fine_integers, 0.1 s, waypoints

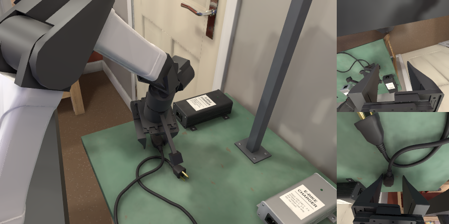R 393 -52 14, 0 39 -92, -100 7 3, 52. L 254 103 221, 6 0 -100, 7 100 1, 75. Camera 228 -526 525, 30 72 -63, 93 -36 4
39274,-5227,1429,-19316,20751,4265,5190,25416,10310,22142,1133,30825,102,7500

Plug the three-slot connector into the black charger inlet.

39274,-5228,1429,-19364,20733,4267,5216,25421,10311,22141,1133,30825,102,7500
